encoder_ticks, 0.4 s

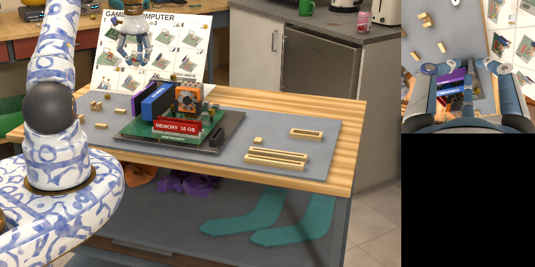R joints -46 48 -34 58 25 81 43, 568 291 160, 0 0 -100, 90 -43 0, 32, tips 0 -24 146, 20 12 146, -21 12 147. Torso joints 570. Base. Camera -476 -910 638, 67 60 -43, 66 -75 -2
1524,2597,1656,2705,2337,2965,2533,32,0,-24,146,20,12,146,-21,12,147,570,0,0,2048

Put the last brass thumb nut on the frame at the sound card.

1533,2606,1753,2655,2268,2971,2100,32,0,-24,146,21,12,146,-21,12,147,570,0,0,2048
